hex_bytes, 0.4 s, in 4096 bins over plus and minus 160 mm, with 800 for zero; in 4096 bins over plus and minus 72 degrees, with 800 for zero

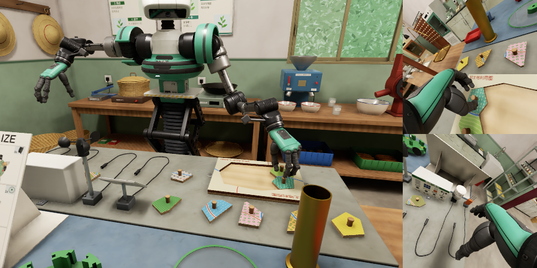R -579 180 927, 0 100 -1, -46 0 -89, 96, tips 15 -12 123, 21 106 124, 4 106 125, -13 107 122, -28 104 102. L 262 377 670, 4 100 -4, -45 5 89, 31, tips 15 -24 124, 24 -70 126, 6 -70 125, -10 -41 66, -21 -40 59. Base. Camera 445, 0 35 94, 100 1 0

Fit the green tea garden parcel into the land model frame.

800800800800800800000800800800800800800800800800800800800800800800C999007817F280F8EDAD68008008008008008008008008008008008007FB80D80B800800800
